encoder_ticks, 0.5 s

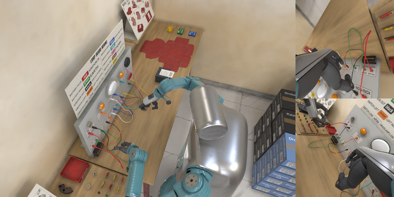R joints 43 53 -28 138 57 -92 35, 404 -206 238, 0 0 -100, 91 41 0, 24, tips 17 20 107, 17 74 107, 6 43 74. L joints 62 42 -70 128 33 -63 -71, 496 79 218, 96 -7 -28, 25 71 66, 25, tips 16 -20 106, 16 -75 107, 6 -44 74. Torso joints 351. Base. Camera 157 573 1329, 20 -61 -77, -95 -32 0
2535,2647,1729,3617,2694,1006,2445,24,17,20,107,17,74,107,6,43,74,2757,2528,1247,3503,2428,1333,1244,25,16,-20,106,16,-75,107,6,-44,74,351,0,0,2048

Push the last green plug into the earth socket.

2536,2646,1728,3616,2694,1005,2445,24,17,20,107,17,74,107,6,43,74,2817,2642,1295,3569,2629,1313,1203,25,17,-19,106,16,-75,108,6,-44,74,351,0,0,2048
